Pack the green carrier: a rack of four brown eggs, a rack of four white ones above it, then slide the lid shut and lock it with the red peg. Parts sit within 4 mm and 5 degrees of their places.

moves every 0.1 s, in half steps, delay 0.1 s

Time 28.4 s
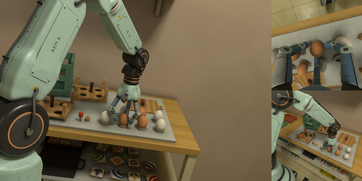C520 R510606465500600500426500567051t500466646i530517646m471517646e465488414

hold
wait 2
Rt500512500i490495500m509494500
hold
Rt500505500i496498500m504498500
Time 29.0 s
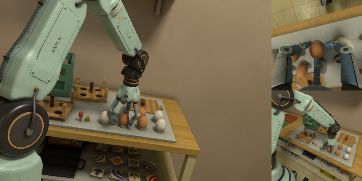C520 R510607465500600500426500567048t500468647i528516646m472516646e466489415

Rt500502498i497498498m503498498
Rt500506496i493496496m507496496
Rt500508497i490494496m510494496
R500490500i491495497m509495497
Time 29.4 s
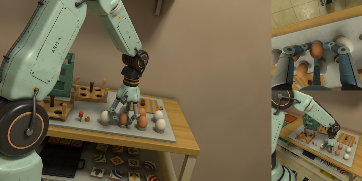C520 R510607465500600500426500567037t500474646i523514646m477513646e466489415

R500472500
R497450500
R493426501500496500500i492494497
R486422502500494500500
